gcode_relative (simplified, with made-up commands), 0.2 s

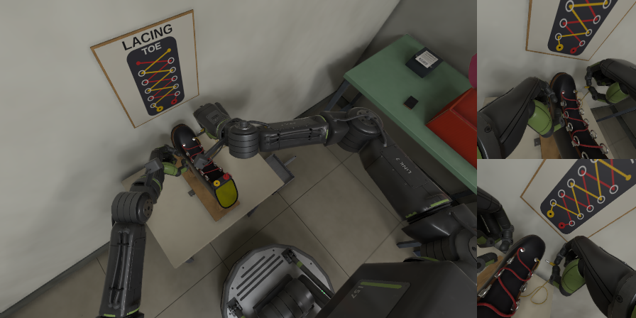R 634 -53 195, 30 -11 -95, 96 3 29, 0, tips 18 36 106, 19 52 107, 7 44 64, -10 42 57, -22 41 52. L 596 46 170, -9 -81 -58, -99 1 15, 5, tips 18 -32 107, 18 -62 108, 6 -43 74, -10 -40 66, -22 -39 59. Base. Camera 314 154 800, 27 -34 -90, -62 -78 11

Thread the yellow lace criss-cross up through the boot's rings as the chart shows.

T1 G91 G1 X-5.5 Y18.1 Z-0.8 A0.0 B0.0 C0.0 S0.4
T2 G91 G1 X0.0 Y0.0 Z0.0 A0.0 B0.0 C0.0 S5.2
